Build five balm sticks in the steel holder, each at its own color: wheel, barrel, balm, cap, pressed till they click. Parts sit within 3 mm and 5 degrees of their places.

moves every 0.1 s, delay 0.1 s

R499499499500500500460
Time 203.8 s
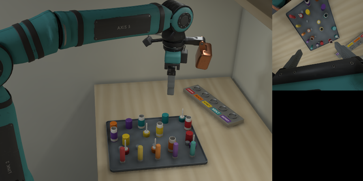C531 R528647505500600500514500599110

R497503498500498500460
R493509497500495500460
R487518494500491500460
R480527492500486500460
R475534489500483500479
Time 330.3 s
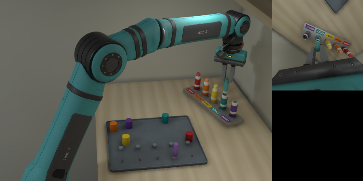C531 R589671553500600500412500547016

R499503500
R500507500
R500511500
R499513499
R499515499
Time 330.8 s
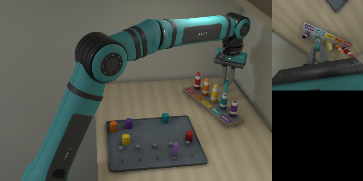C531 R589673553500600500412500547016

R499516499
R499521499
R499524499
R499522499
R499517499
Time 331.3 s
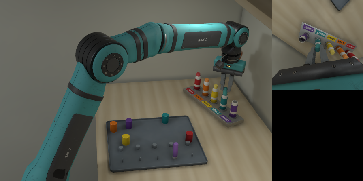C531 R589682553500600500412500547016

hold
hold
R499500500
hold
hold
R499500499500500500515
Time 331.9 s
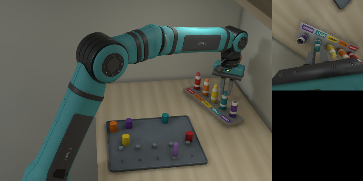C531 R589685553500600500412500547016

hold
R499499499
hold
R498493499
R498485499
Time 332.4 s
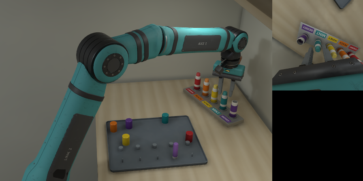C531 R589686553500600500412500547031

R493481492500501500500
R484482479500502500500
R472489464500504500500
R463496453500505500500
R458501447500506500500
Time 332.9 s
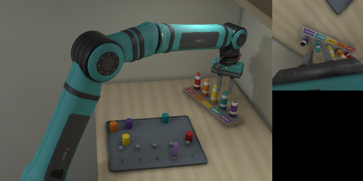C531 R585681548500600500413500548031

R456505444500506500500
R456506443500506500500
R455506443500506500500
R455506443500506500500
R455506443500506500500
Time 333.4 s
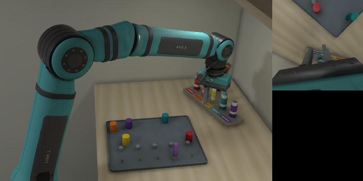C531 R568683527500600500417500555031

R455506444500506500500
R455506443499506500500
R455506443499506500500
R455506443499506500500
R457506446500505500500
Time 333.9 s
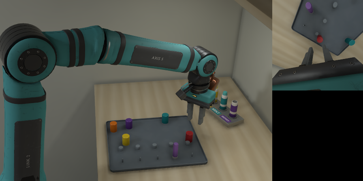C531 R550686505500600500422500562031

R461505450500505500500
R467504458500504500500
R474503468
R483502479500502500500
R491500489
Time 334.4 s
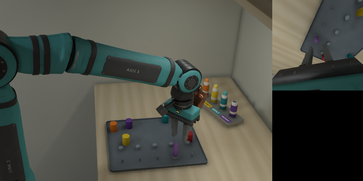C531 R535688487500600500426500567031

hold
R498499498
R499499499
hold
R499500500
R499506500
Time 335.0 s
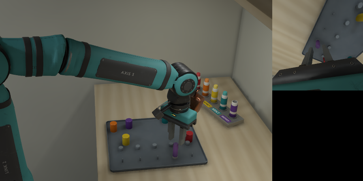C531 R532689484500600500427500568031

R499513500
R499515500
R499513500
hold
R499503499
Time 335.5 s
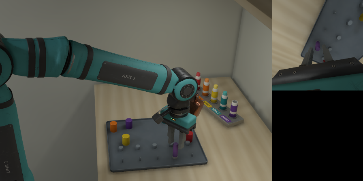C531 R532693484500600500427500568031

R499500499500500500500
hold
hold
R499499500500500500482
hold
hold
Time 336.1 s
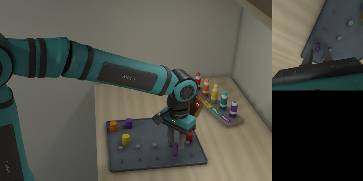C531 R532694484500600500427500568021

hold
R499497499
R499489499
R501480500
R507473507500498500500
R516471515500496500500
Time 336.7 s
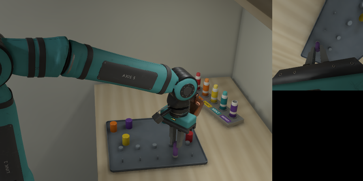C531 R532692484500600500427500568016

R529474527500494500500
R539478537500492500500
R547482544500490500500
R550484547500490500500
R551484548500490500500
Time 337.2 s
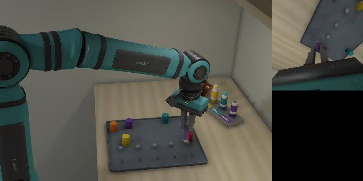C531 R542683492500600500422500563016

R551484548500490500500
R551484548500490500500
R551484547500490500500
R551484548501489499500
R551484547501489499500
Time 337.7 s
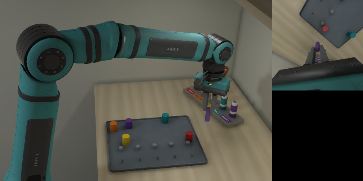C531 R565676513499600499413500550016

R551484547501490499500
R550484547500490500500
R547486544500491500500
R542489539500491500500
R531496529
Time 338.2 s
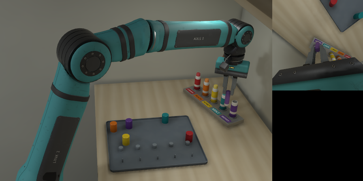C531 R586670532500600500407500537016

R520502519501495499500
R510504509
hold
R500500500500500500500
hold
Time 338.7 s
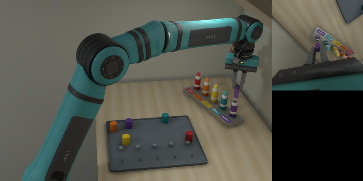C531 R595671540500600500405500531016

R499499500
hold
R499500499
R499504499
R499508499
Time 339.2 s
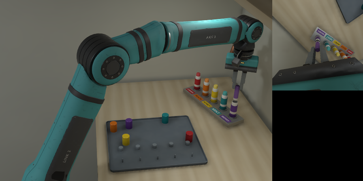C531 R595671540500600500405500531016

R499512499
R499514499
R499516499
R499519499
R499523499
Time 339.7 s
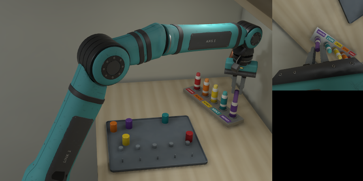C531 R595677540500600500405500531016

R499523499
R499520499
R499514500
hold
hold
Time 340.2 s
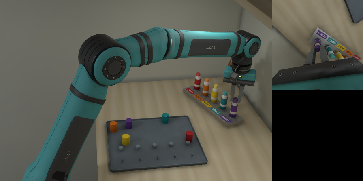C531 R595685540500600500405500531016

hold
hold
hold
R499499499500500500526
hold
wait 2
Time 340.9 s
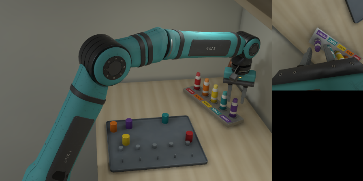C531 R595686540500600500405500531042

R498493499
R498484499
R497473498500502500500
R494464495500504500500
R487463490500505500500
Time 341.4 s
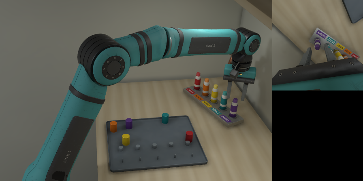C531 R595682540500600500405500531042

R477469484501506500500
R468481477500507500500
R462494473500507500500
R458506470500508500500
R456516469500508500500
